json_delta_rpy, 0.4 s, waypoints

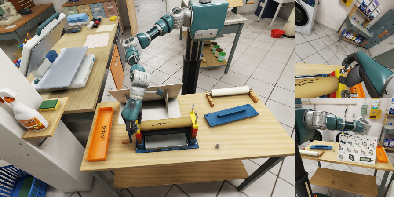R 685 -403 1042, 5 -2 -100, 90 -42 5, 34, tips 15 22 125, 24 71 125, 7 71 126, -10 40 66, -21 39 60. Base. Camera 1090 -277 1630, -70 -10 -71, -4 99 -10

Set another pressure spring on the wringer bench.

{"arm": {"position": {"x": -0.2, "y": -0.2, "z": -4.4}, "rotation": {"roll": 0.0, "pitch": -0.1, "yaw": 0.0}, "grip": 0.17, "thumb": {"thumb_x": 0.1, "thumb_y": 9.1, "thumb_z": 0.0}, "index": {"index_x": 0.0, "index_y": -8.5, "index_z": 0.0}, "middle": {"middle_x": 0.0, "middle_y": -10.3, "middle_z": 0.1}, "ring": {"ring_x": 0.0, "ring_y": 0.4, "ring_z": 0.0}, "little": {"little_x": -0.2, "little_y": 0.4, "little_z": -0.4}}}
